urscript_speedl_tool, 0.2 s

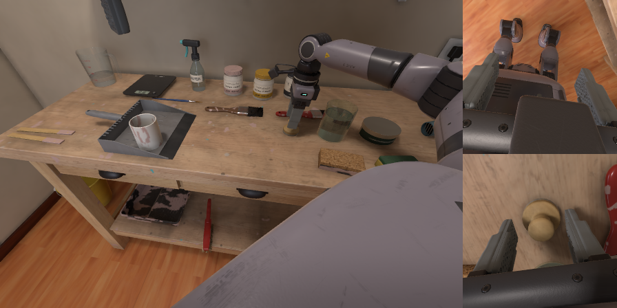R 194 348 542, -6 100 2, 16 -1 99, 58. L -137 26 165, 0 100 0, 81 0 59, 94. Camera 401, 0 68 73, 100 0 0

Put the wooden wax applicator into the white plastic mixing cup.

speedl(in_tool([0.000, 0.000, 0.000, 0.00, 0.00, 0.00]), a=5) # right
rq_move(136) # right
speedl(in_tool([0.000, 0.000, 0.000, 0.00, 0.00, 0.00]), a=5) # left
rq_move(0) # left
